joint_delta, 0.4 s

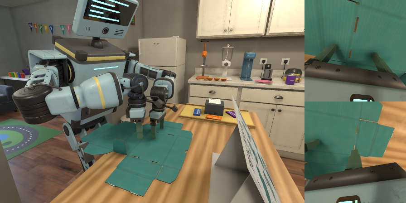R joints 99 36 -77 101 77 -97 30, 510 -172 958, 6 -3 -100, 53 -85 6, 0. L joints 96 19 -89 94 76 -87 86, 464 40 868, -1 -1 -100, 18 -98 1, 110. Torso joints 449. Base. Camera 860 -606 1274, -53 79 -30, 83 55 -1

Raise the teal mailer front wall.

R509394456332431591134501 L490500495494490510496500
